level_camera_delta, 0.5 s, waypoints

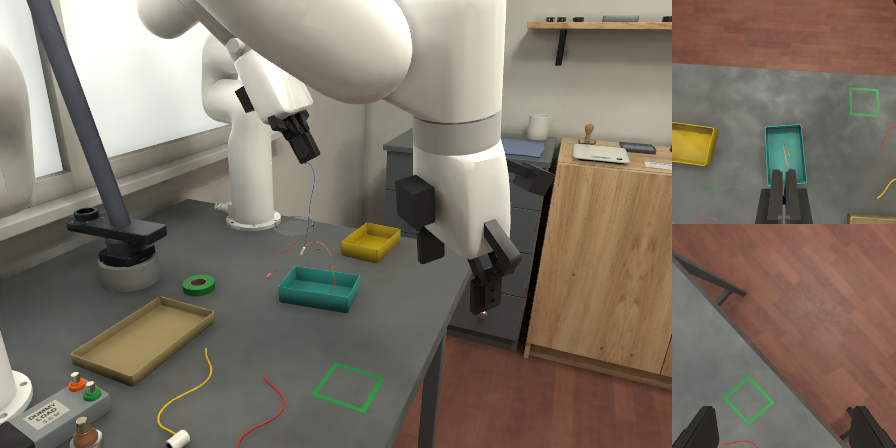R 127 240 465, 13 98 16, 38 10 -92, 89. L -49 171 751, 45 87 -18, -36 0 -93, 2. Camera 427, 0 37 93, 100 -1 0

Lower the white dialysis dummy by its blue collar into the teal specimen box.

L498506500500499500498
